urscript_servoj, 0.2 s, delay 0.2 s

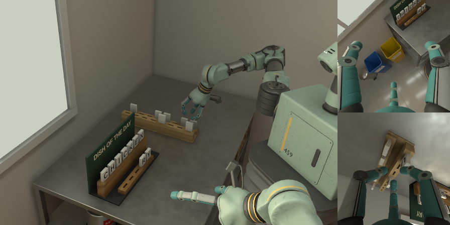R joints 89 136 -103 130 88 -78 -14, 115 -610 134, 20 -27 -94, 81 59 0, 32, tips 0 -24 146, 21 12 147, -21 12 146. L joints 73 41 -45 118 -118 91 -108, 490 69 363, 30 -70 -64, -90 -44 5, 142, tips 0 82 147, 71 -41 147, -71 -41 147. Torso joints 451. Base. Camera 840 519 991, -40 -74 -54, -89 44 6
servoj([1.5480, 2.3733, -1.7981, 2.2743, 1.5307, -1.3686, -0.2396]) # right
rq_move(197) # right
set_thumb([0.000, -0.024, 0.146]) # right
set_index([0.021, 0.012, 0.147]) # right
set_middle([-0.021, 0.012, 0.146]) # right
servoj([1.2715, 0.7205, -0.7783, 2.0616, -2.0538, 1.5827, -1.8816]) # left
rq_move(0) # left
set_thumb([0.000, 0.082, 0.147]) # left
set_index([0.071, -0.041, 0.147]) # left
set_middle([-0.071, -0.041, 0.147]) # left
set_torso([0.451])
set_base([0.000, 0.000, 0.0000])

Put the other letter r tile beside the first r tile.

servoj([1.5639, 2.4679, -1.8137, 2.2005, 1.5653, -1.2817, -0.5395]) # right
set_thumb([0.000, -0.024, 0.147]) # right
set_index([0.021, 0.012, 0.146]) # right
servoj([1.2747, 0.7192, -0.7787, 2.0587, -2.0531, 1.5846, -1.8822]) # left
set_base([0.000, 0.000, -0.0001])
